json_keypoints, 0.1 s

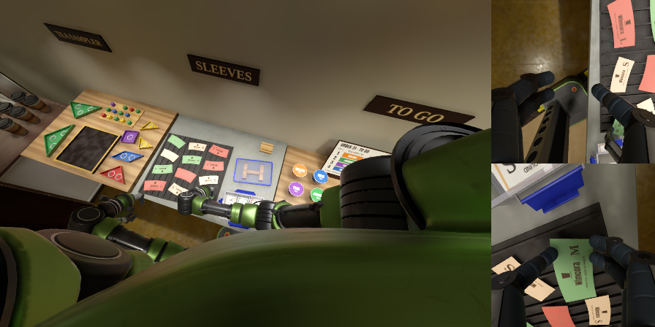R 326 142 53, 1 0 -100, -72 69 0, 38, tips 0 -27 145, 12 28 146, -12 27 146. L 315 422 216, 8 13 -99, 80 -61 -1, 45, tips 0 32 145, 12 -31 146, -12 -30 147. Base. Camera 91 -10 954, 40 -10 -91, -23 -97 0
{"right": {"points": [325.1, 141.1, 172.6, 346.9, 121.6, 52.7, 305.3, 161.4, 52.5], "thumb": [0.0, -27.4, 144.9], "index": [11.5, 27.6, 146.4], "middle": [-11.5, 27.0, 146.3]}, "left": {"points": [304.4, 406.7, 334.6, 340.4, 402.3, 215.7, 288.7, 441.6, 216.4], "thumb": [0.0, 31.6, 145.3], "index": [11.5, -30.7, 146.5], "middle": [-11.5, -30.3, 146.5]}, "base": [0.0, 0.0, 0.000]}

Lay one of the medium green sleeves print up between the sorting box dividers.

{"right": {"points": [301.7, 102.9, 209.4, 331.4, 93.6, 91.5, 290.8, 107.3, 88.0], "thumb": [0.0, -23.4, 144.1], "index": [11.5, 23.9, 146.0], "middle": [-11.5, 24.0, 145.9]}, "left": {"points": [304.0, 406.1, 334.7, 340.4, 401.7, 215.8, 288.3, 441.4, 216.5], "thumb": [0.0, 32.5, 145.5], "index": [11.5, -30.7, 146.6], "middle": [-11.5, -30.7, 146.6]}, "base": [0.0, 0.1, 0.000]}
